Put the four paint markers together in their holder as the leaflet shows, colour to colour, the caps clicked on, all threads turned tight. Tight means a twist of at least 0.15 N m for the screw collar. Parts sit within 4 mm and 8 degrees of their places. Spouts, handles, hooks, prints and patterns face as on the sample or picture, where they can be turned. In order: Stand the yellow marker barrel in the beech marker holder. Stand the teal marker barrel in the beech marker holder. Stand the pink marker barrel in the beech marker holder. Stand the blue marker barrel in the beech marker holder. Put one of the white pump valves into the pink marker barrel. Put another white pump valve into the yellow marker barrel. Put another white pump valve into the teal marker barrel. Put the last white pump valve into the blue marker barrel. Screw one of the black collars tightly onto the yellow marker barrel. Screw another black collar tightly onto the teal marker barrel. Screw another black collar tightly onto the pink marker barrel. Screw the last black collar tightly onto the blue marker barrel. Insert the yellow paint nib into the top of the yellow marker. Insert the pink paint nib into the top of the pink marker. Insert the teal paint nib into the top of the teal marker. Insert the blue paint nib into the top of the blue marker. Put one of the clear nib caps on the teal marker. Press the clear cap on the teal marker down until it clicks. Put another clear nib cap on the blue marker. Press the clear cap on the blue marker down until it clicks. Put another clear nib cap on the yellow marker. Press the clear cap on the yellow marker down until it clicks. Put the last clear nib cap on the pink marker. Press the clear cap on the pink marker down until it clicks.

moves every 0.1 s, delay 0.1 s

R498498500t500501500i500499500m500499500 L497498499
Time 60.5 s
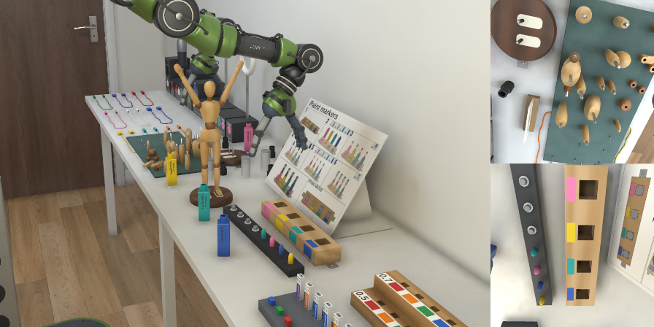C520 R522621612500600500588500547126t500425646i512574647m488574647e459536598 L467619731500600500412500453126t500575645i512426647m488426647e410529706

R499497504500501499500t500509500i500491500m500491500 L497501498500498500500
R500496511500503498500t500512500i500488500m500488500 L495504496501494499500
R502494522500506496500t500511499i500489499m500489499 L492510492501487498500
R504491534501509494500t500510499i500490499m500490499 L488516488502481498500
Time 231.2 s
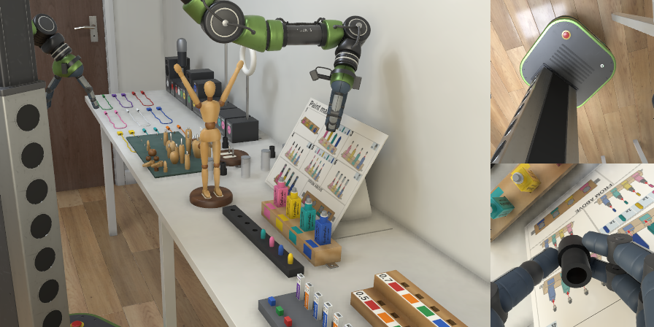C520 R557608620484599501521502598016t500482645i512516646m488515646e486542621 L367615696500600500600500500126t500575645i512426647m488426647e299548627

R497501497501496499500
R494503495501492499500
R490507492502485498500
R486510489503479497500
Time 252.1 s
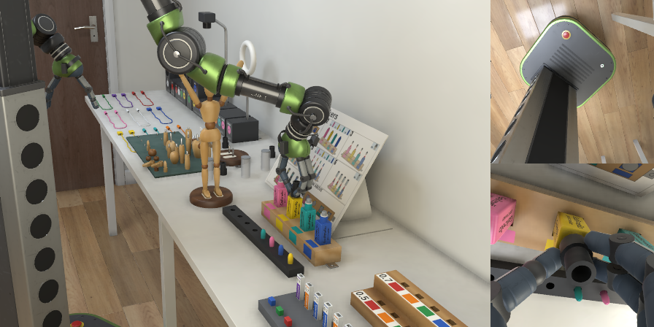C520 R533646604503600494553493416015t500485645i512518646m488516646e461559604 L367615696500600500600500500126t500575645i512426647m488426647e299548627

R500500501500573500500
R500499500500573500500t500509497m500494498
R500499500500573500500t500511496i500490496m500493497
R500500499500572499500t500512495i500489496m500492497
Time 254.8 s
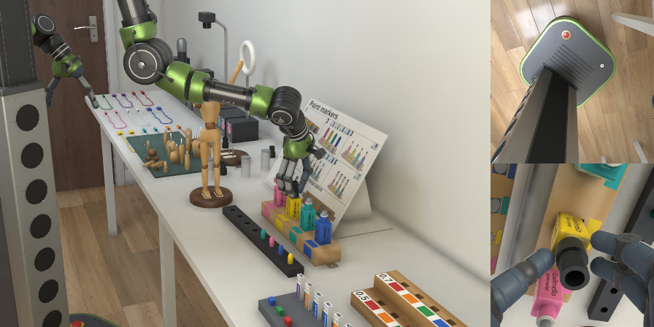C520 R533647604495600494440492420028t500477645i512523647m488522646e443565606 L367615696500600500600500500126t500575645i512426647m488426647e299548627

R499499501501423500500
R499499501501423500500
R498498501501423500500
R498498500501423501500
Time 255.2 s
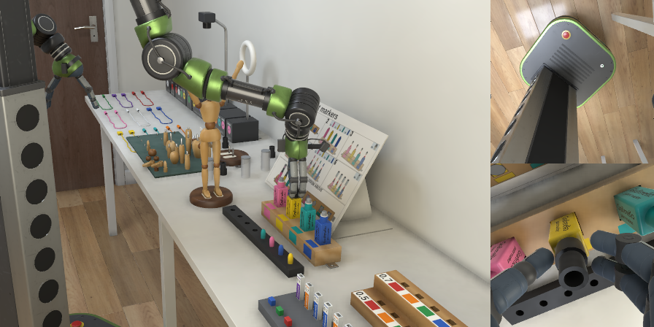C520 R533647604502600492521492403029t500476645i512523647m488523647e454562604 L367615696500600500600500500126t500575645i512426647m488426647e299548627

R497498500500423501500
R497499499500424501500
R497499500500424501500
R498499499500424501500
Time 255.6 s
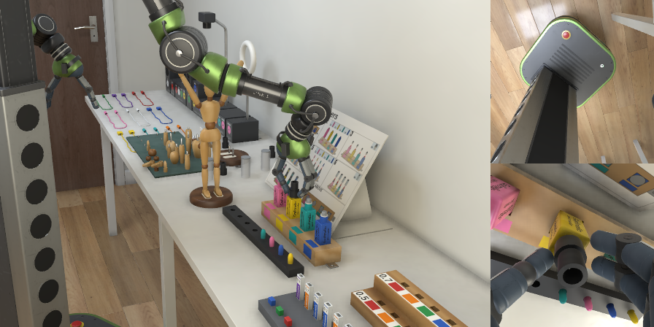C520 R533647603507600496587492452029t500476645i512523647m488523647e464558605 L367615696500600500600500500126t500575645i512426647m488426647e299548627

R499498499500423501500
R499498499500423501500
R499498499499423501500
R499499499499423500500
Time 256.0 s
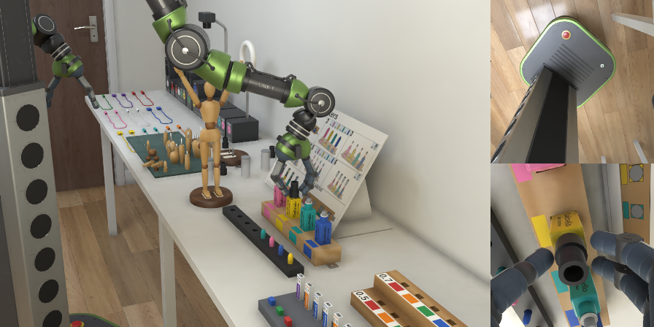C520 R533647603507600503594492534029t500476645i512523647m488523647e466557608 L367615696500600500600500500126t500575645i512426647m488426647e299548627

R499499499499423500500
R499499499499423500500
R499499499499423500500
R500499500499423500500
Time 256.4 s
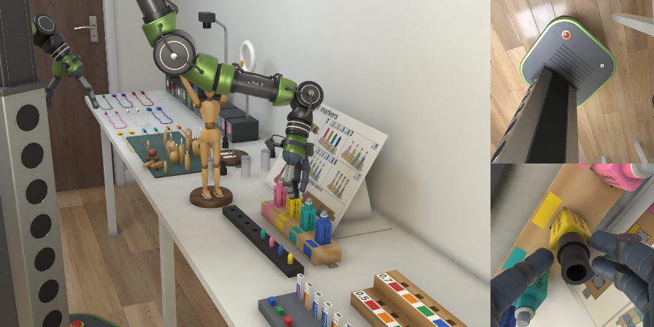C520 R533647603503600507535492593029t500476645i512523647m488523647e458560611 L367615696500600500600500500126t500575645i512426647m488426647e299548627

R499499500499423500500
R500499500499424499500
R500499499499432499500
R500499499499444499500
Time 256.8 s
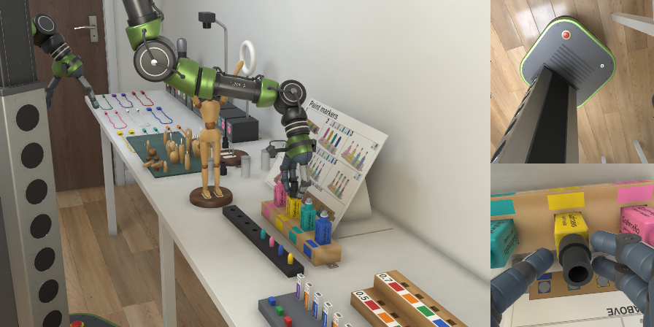C520 R533647603496600507453492588029t500476645i512523647m488523647e446564611 L367615696500600500600500500126t500575645i512426647m488426647e299548627

R500499500499463499500
R500499500500480499500
hold
hold
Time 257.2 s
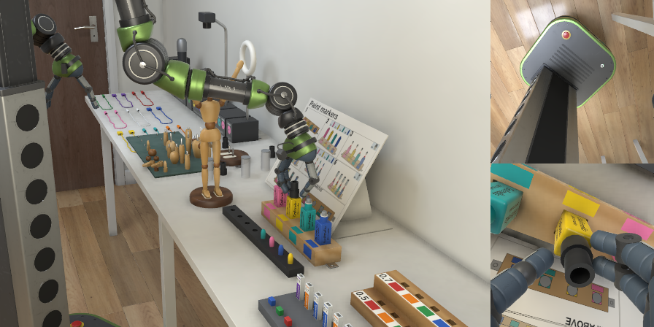C520 R533647603494600504421493561029t500476645i512523647m488523647e440565610 L367615696500600500600500500126t500575645i512426647m488426647e299548627

hold
hold
Rt500504500i500495500m500495500
R499499500
Rt500504500i500495500m500495500
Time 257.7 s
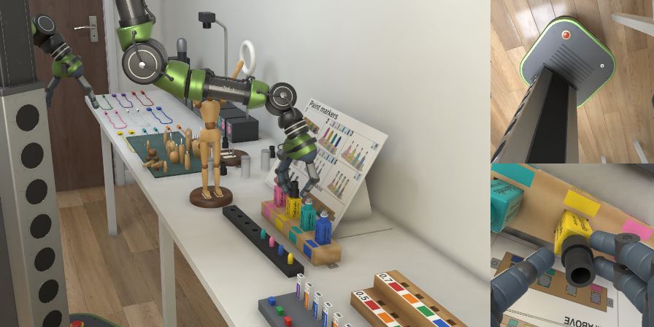C520 R534647603495600504421493561025t500478645i512521647m488520647e440566610 L367615696500600500600500500126t500575645i512426647m488426647e299548627

Rt500504500i500495500m500495500
Rt500504500i500496500
R499499500500502500500t500504499i500496499m500496499
R499499500500511500500t500514494i500489495m500489495
R499500500500524500500t500522489i500483492m500482492
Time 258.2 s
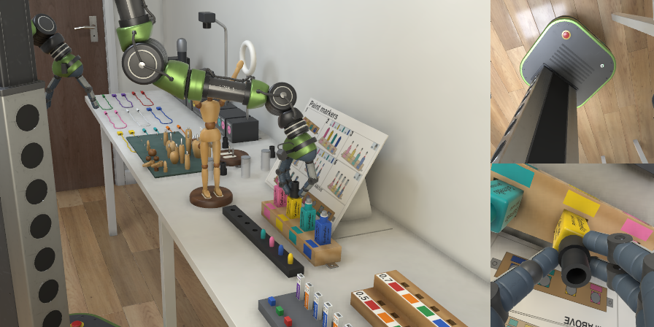C520 R533646603494600504421493561018t500481646i512517647m488517647e440566610 L367615696500600500600500500126t500575645i512426647m488426647e299548627

R499500499500542500500t500519491i500485494m500485494
R499499499500557500500m500484494
R498499499499566500500t500519492i500484494m500483493
R499499499499571500500
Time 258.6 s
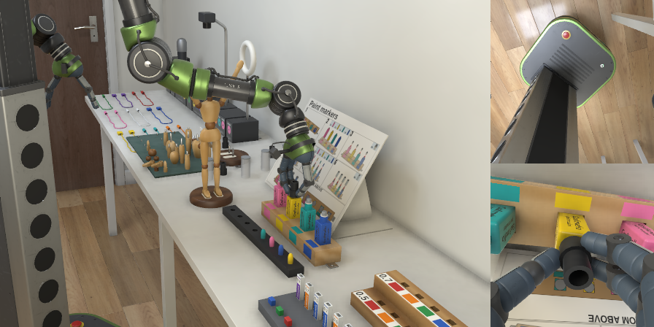C520 R533647603496600507449492586015t500484644i512515646m488516646e444565610 L367615696500600500600500500126t500575645i512426647m488426647e299548627

R498499499499572500500
R498499500499573500500
R498499500499573501500
R498499500500573501500
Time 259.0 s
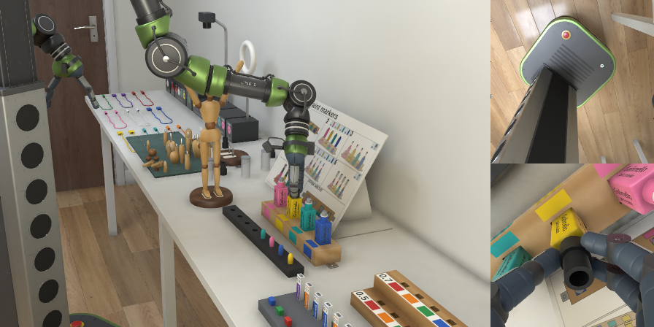C520 R533647603503600507525492597015t500484644i512515646m488516646e454562611 L367615696500600500600500500126t500575645i512426647m488426647e299548627

R498499500500573501500
R498499501500573501500
R498499501501573501500
R498499502501573500500
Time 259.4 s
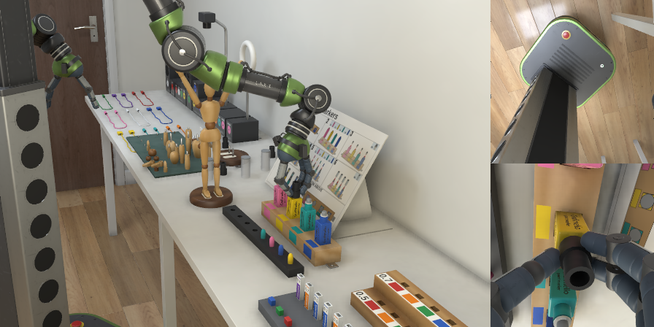C520 R533647603507600503587493548014t500484644i512515646m488516646e464558610 L367615696500600500600500500126t500575645i512426647m488426647e299548627

R498499502501573500500
R498499501501573500500
R499499501501573500500
R499499501501573500500t500518492i500485494
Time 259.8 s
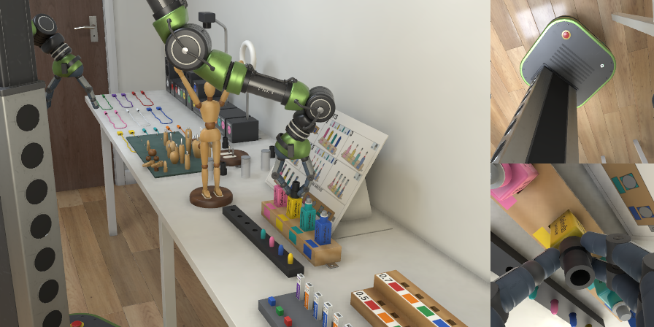C520 R533647604507600497595492470014t500484644i512515646m488516646e466557606 L367615696500600500600500500126t500575645i512426647m488426647e299548627

R500499501501573500500
R500499501501573500500
R500499500501573500500
R500499500501573500500
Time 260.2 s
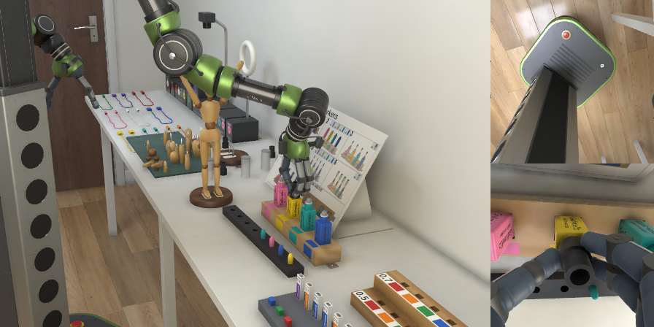C520 R533647604503600493544493410015t500484644i512515646m488516646e459560604 L367615696500600500600500500126t500575645i512426647m488426647e299548627

R499499500500573500500
R500499500500571499500
R500499501500561499500
R500499500501549499500
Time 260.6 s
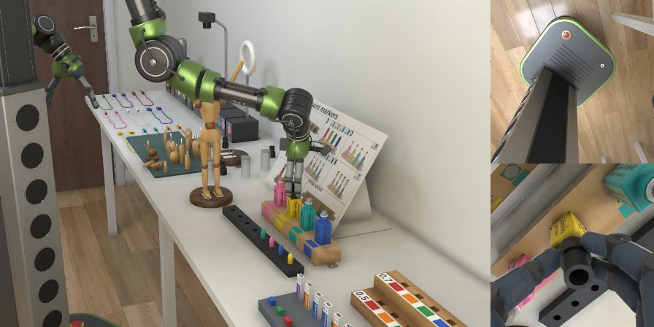C520 R533647604496600493465492407015t500484644i512515646m488516646e448564605 L367615696500600500600500500126t500575645i512426647m488426647e299548627

R500499500501531499500
hold
Rm500480492
hold
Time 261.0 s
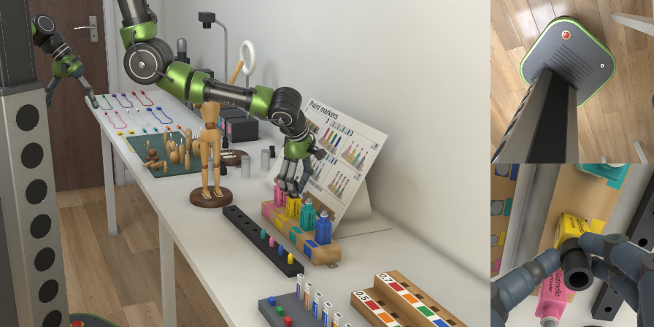C520 R534647604495600496429493430014t500484644i512513645m488518647e442565606 L367615696500600500600500500126t500575645i512426647m488426647e299548627

Ri500489495m500479491
hold
R499499500499506500500
R499499500499515500500
R499499500500529500500
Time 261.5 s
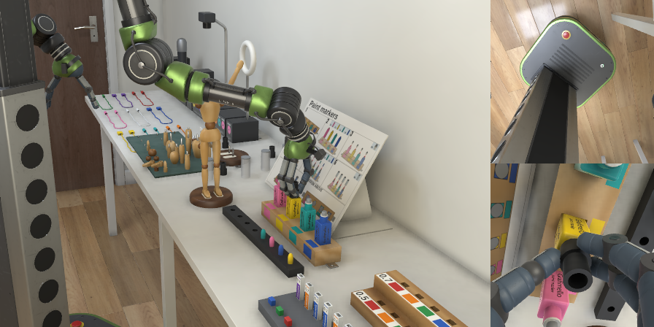C520 R534647604495600496428493431014t500484644i512512645m488518647e442565606 L367615696500600500600500500126t500575645i512426647m488426647e299548627

R499499500500543500500
R499499500500549499500t500517493i500491497
R499499501500546499500
R500498501500534499500i500497499m500477490
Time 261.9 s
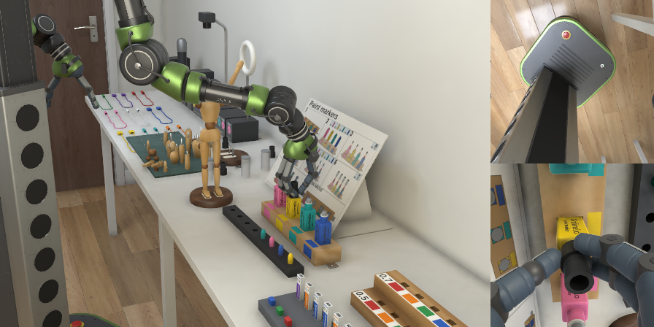C520 R534647603492600498407492463012t500484644i512508644m488518647e439566608 L367615695500600500600500500126t500575645i512426647m488426647e299548627

R500499501500520499500i500501500
Rt500515494i500502501m500478491
R499499501t500514495i500503501m500479492
Rt500513495m500478491
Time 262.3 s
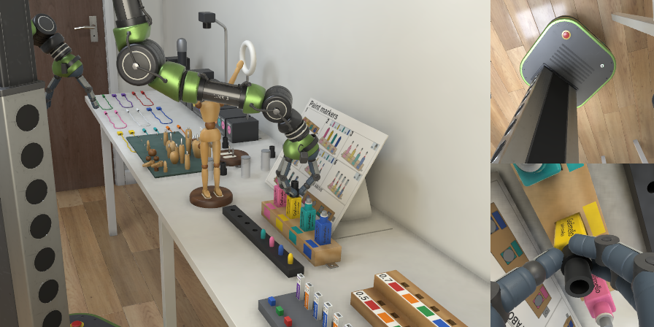C520 R534647603493600500401493491011t500485644i512506643m488520647e438566608 L367615695500600500600500500126t500575645i512426647m488426647e299548627

Rm500477491
R499499502500501500500t500509497m500483494
Rt500503499i500500501m500494498
Rt500499500i500501500m500501500
Rt500498500i500502500m500502500
Rt500497500i500504500m500503500
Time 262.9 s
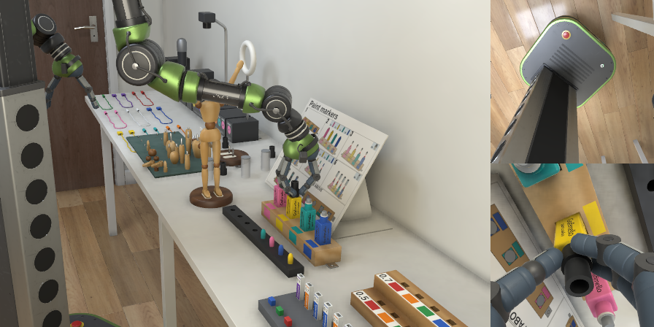C520 R534647603493600500400493493013t500484644i512508644m488521647e437566608 L367615695500600500600500500126t500575645i512426647m488426647e299548627

Rt500496500i500505500m500503500
Rt500491501i500517502m500507500
Ri500521503m500504500
Rt500494501i500518502m500502499
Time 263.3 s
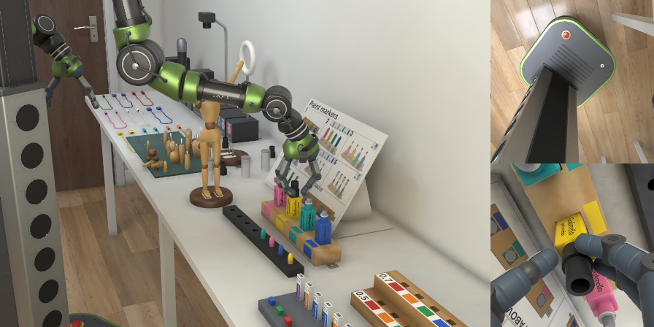C520 R534647603493600500400493493024t500479645i512514644m488525647e437566608 L367615696500600500600500500126t500575645i512426647m488426647e299548627

Ri500506501
Rt500498500
Ri500498500
hold
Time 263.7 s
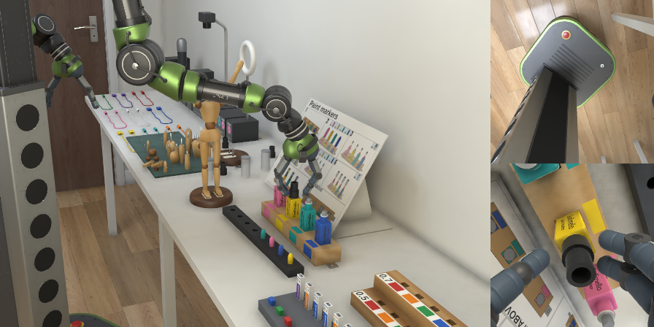C520 R534647604493600500400493493038t500473645i512528647m488527647e437566608 L367615696500600500600500500126t500575645i512426647m488426647e299548627

hold
R499491500t500501500m500499500
R499482500t500504499i500497499m500497499
R499467500499499499500t500500501i500500501m500500501
R498455500499497497500t500499500i500499500m500500501
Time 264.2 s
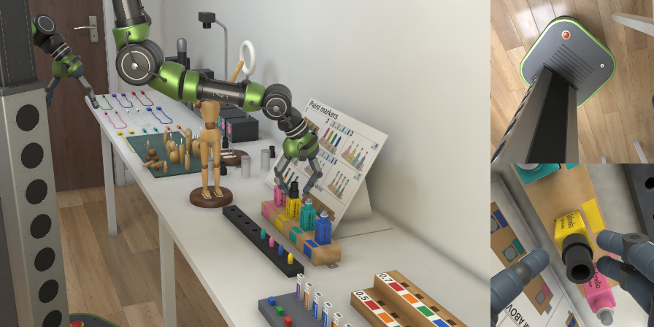C520 R534645603493600500400493493036t500473645i512527646m488526646e437566608 L367615696500600500600500500126t500575645i512426647m488426647e299548627

R497443500497493494500
R496435500496490491500m500499500
R496429501495487489500
R495427501495486487500
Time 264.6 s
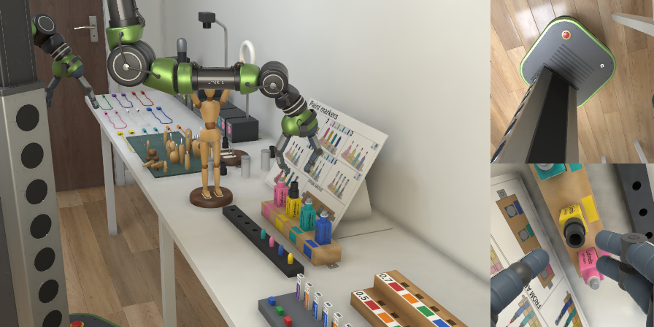C520 R534629603499600497401499487037t500473645i512526646m488526647e431567609 L367615696500600500600500500126t500575645i512426647m488426647e299548627

R494427501494486486500
R494427501494486486500
R494427501493486485500
R494429501493486485500
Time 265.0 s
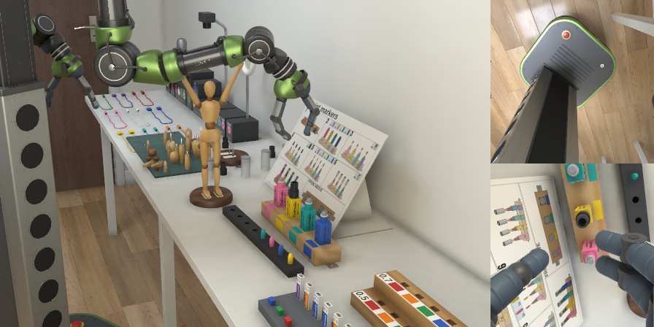C520 R533605604515599492405512472037t500472645i512526646m488526647e423567609 L367615696500600500600500500126t500575645i512426647m488426647e299548627

R494435500494487485500
R494444500494489487500
R496456500495491489500
R497469501496494492500
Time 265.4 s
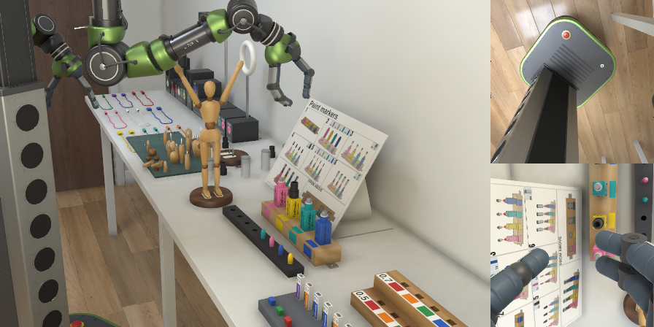C520 R531583604532594488413525457037t500472645i512526646m488526647e418567610 L367615696500600500600500500126t500575645i512426647m488426647e299548627

R498482500
R499491500
hold
hold
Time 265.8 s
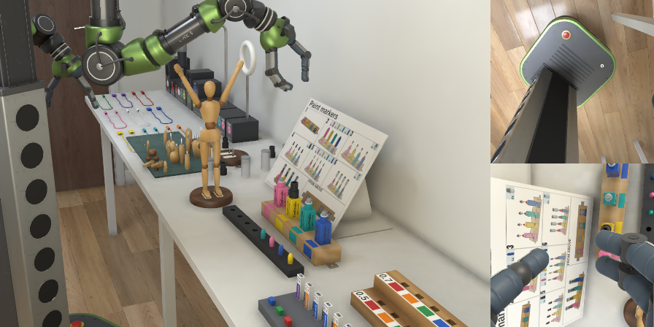C520 R531575604539591487417529452037t500472645i512526646m488526647e417567610 L367615696500600500600500500126t500575645i512426647m488426647e299548627

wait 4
R500500500
hold
hold
B502503504
B509510514
R499499501500499500500 B520522530
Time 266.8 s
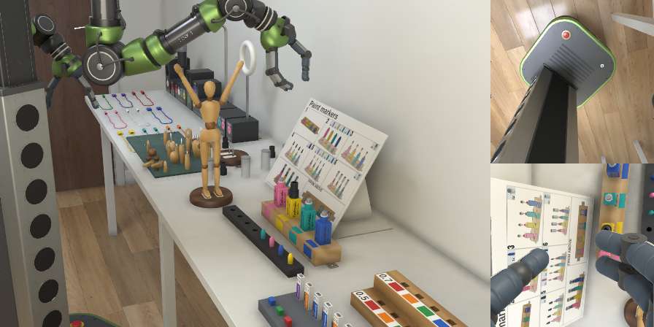C520 R531575604539591487417529451037t500472645i512526646m488526647e417567611 L367615696500600500600500500126t500575645i512426647m488426647e299548627

B529533544
B535542555
B539546560
B540547562
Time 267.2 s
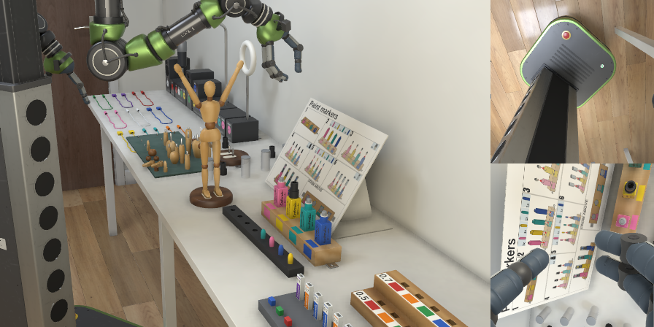C520 R528576638541591492424529442037t500472645i512526646m488526647e414567632 L355614710499600500599501512126t500575645i512426647m488426647e296548635

B536543557
B530536549
B522526536
B512514520
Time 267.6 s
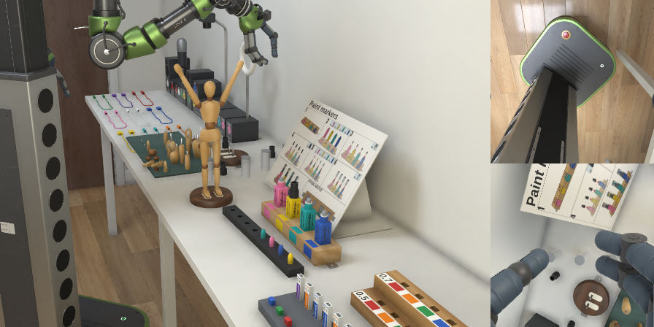C520 R516575689542591498435528430037t500472645i512526646m488526647e405567662 L333615732500600499596500528126t500575645i512426647m488426647e287548645

B506506510
B512506515
B525514530
B538522546
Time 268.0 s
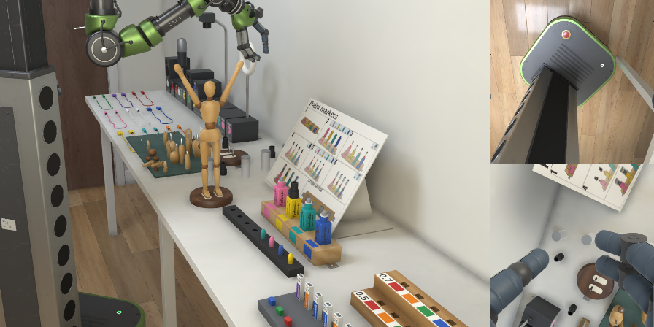C520 R512575701542591501438529427037t500472645i512526646m488526647e403567671 L327614734500600500595500533126t500575645i512426647m488426647e285548648

B547529557
B552532563
B553532563
B548529559
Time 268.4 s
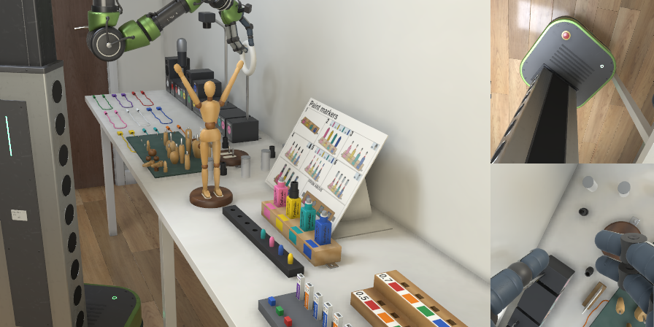C520 R499576747541591507450529418037t500472645i512526646m488526647e395567698 L312615752500600500588501547126t500575645i512426647m488426647e284549659

B539524550
B527517536
B514509519
hold
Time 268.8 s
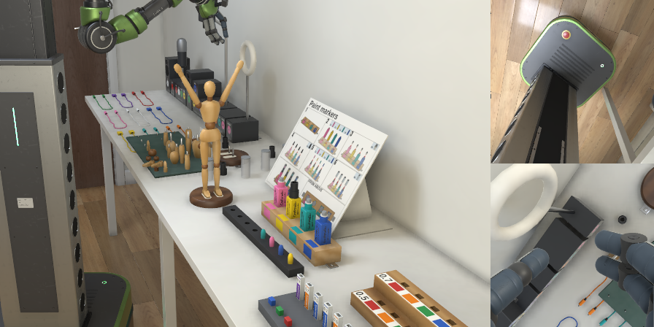C520 R479575787540591512463528412037t500472645i512526646m488526647e384567724 L293615765500600499581500559126t500575645i512426647m488426647e279548667

hold
hold
hold
hold
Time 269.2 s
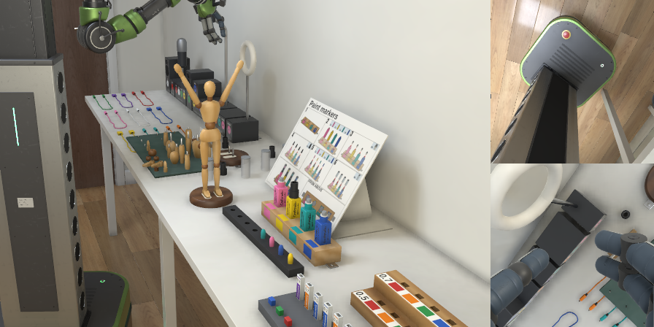C520 R479575788539591514463529412037t500472645i512526646m488526647e384567725 L293615763500600500580500560126t500575645i512426647m488426647e279548668

hold
hold
hold
hold
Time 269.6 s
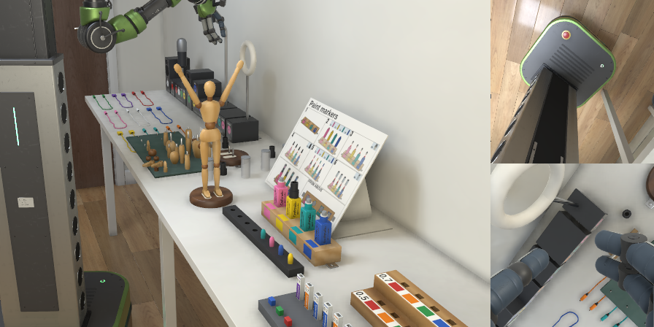C520 R478575789539591513464529411037t500472645i512526646m488526647e384567726 L292615765500600500580500560126t500575645i512426647m488426647e279548668

hold
hold
hold
R499501500
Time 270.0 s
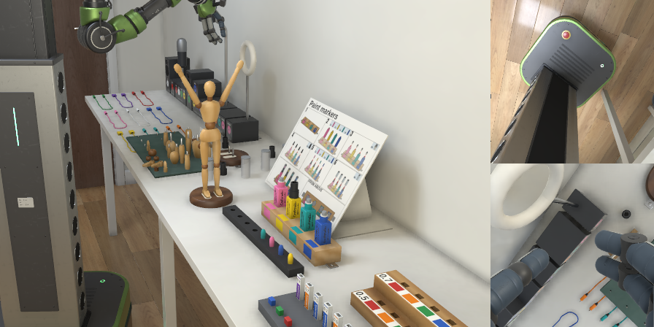C520 R479575788539591513463529411037t500472645i512526646m488526647e384567726 L293615764500600500580500560126t500575645i512426647m488426647e279548668

R499507498499498501500
R500517496498496503500
R501530492496494506500
R502543490494491508500
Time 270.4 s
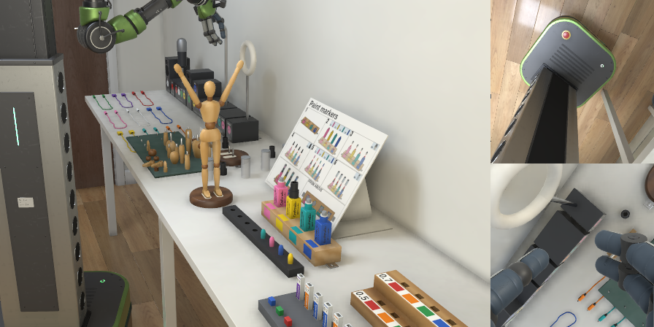C520 R479577788538591513465528411037t500472645i512526646m488526647e384567725 L293615764500600500580500560126t500575645i512426647m488426647e279548668

R502555487493489510500
R502563486493487510500
R502568484493486510500
R502570484493486510500
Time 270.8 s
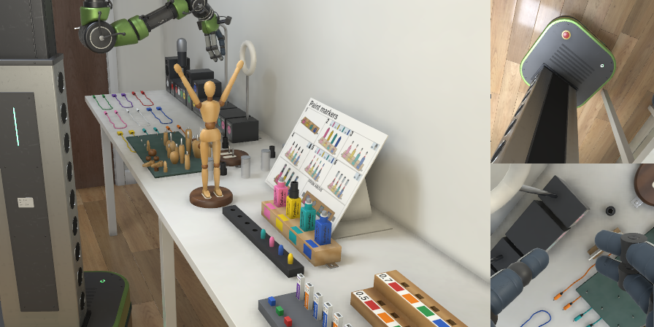C520 R479593785528596510473518406037t500472645i512526646m488526647e384567726 L293615764500600500580500560126t500575645i512426647m488426647e279548668

R502571484493485509500
R502571485493485508500
R503571487493485508500
R504571489493485508500
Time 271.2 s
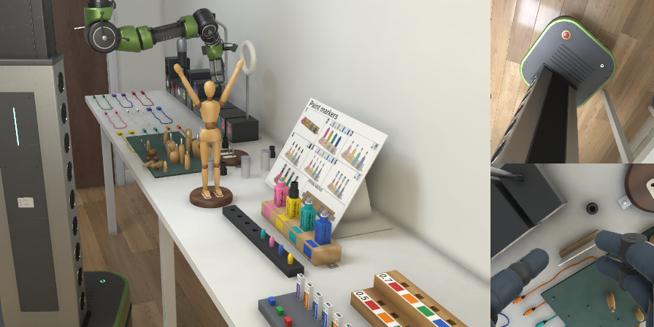C520 R480617779516599506487508401037t500472645i512526646m488526647e388567728 L293615764500600500580500560126t500575645i512426647m488426647e279548668

R506571492492484508500
R507570494492484508500
R507564497492485507500
R505556499492487506500
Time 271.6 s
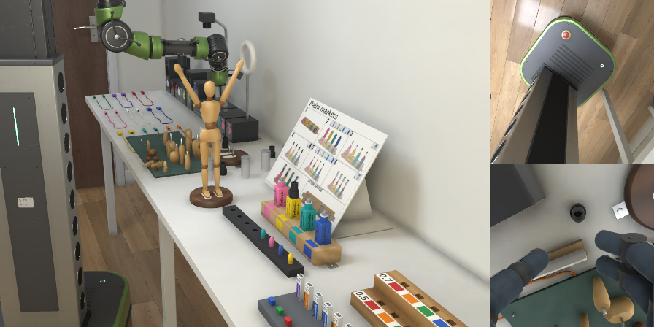C520 R481640776506600500504499400037t500472645i512526646m488526647e399566732 L293615764500600500580500560126t500575645i512426647m488426647e279548668

R502543500
R500531500497495502500
R499518500
hold
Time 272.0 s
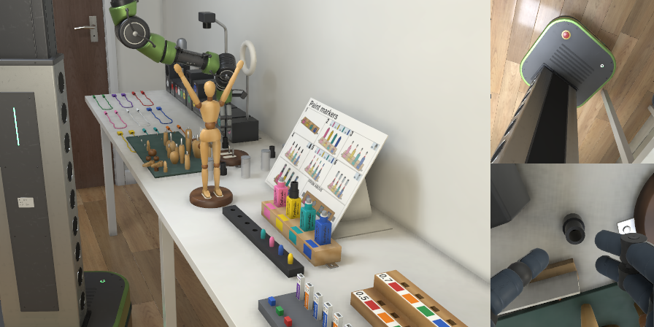C520 R483657776501600493516493402037t500472645i512526646m488526647e412564737 L293615764500600500580500560126t500575645i512426647m488426647e279548668

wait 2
R499499499
hold
R500500499
R501501498
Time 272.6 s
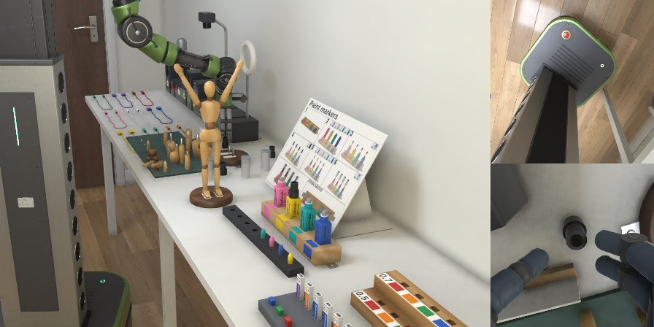C520 R483658776501600493517493402037t500472645i512526646m488526647e412564737 L293615764500600500580500560126t500575645i512426647m488426647e279548668

R502502498
R502503497
R501504497
R501506498
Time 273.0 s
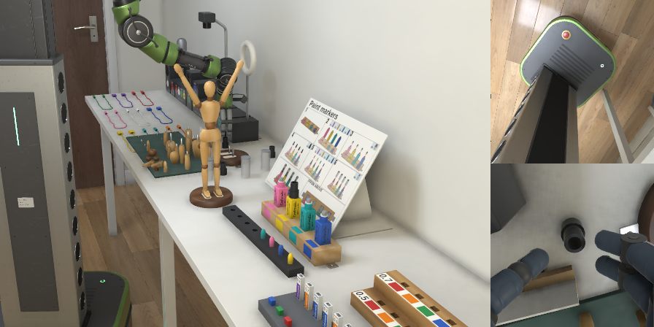C520 R483659776501600493517493402037t500472645i512526646m488526647e413564737 L293615764500600500580500560126t500575645i512426647m488426647e279548668

R500508499
R500510500
R499513500
R499516500
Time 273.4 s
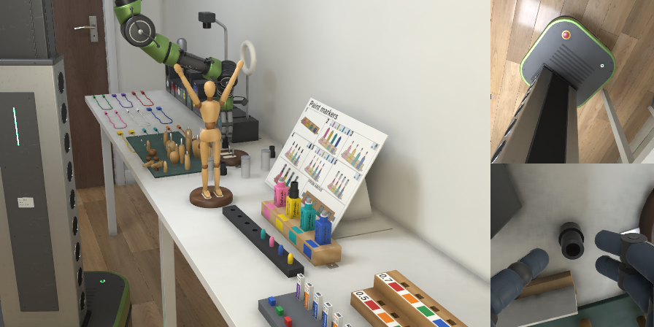C520 R484662775501600493517493402037t500472645i512526646m488526647e415563737 L293615764500600500580500560126t500575645i512426647m488426647e279548668

R499518500
R499517499500501499500
R499514499
R499510499
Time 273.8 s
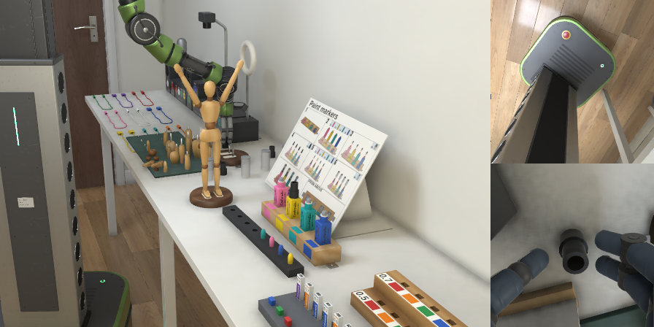C520 R484667775501600493517493402037t500472645i512526646m488526647e418562739 L293615764500600500580500560126t500575645i512426647m488426647e279548668

R500507500500500500500
hold
hold
hold
